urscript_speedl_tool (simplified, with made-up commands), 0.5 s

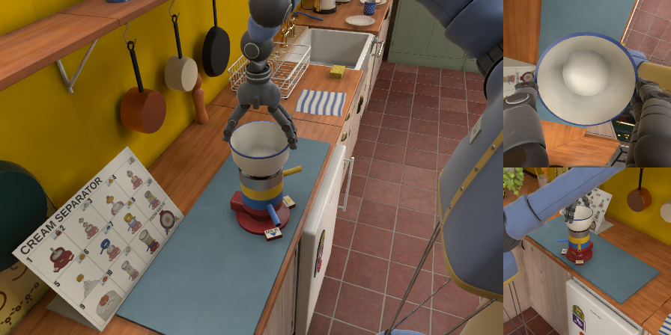R -4 587 825, 0 100 1, 99 0 -17, 152, tips 0 -95 175, 15 90 177, -15 91 177. Base. Camera 1819, -3 64 77, 100 5 0

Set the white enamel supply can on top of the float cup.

speedl(in_tool([0.000, -0.003, 0.022, 0.00, 0.00, 0.00]), a=5)
rq_move(7)
set_thumb([0.000, 0.000, 0.000])
set_index([0.000, 0.000, 0.000])
set_middle([0.000, 0.000, 0.000])
set_base([0.000, 0.000, 0.000])
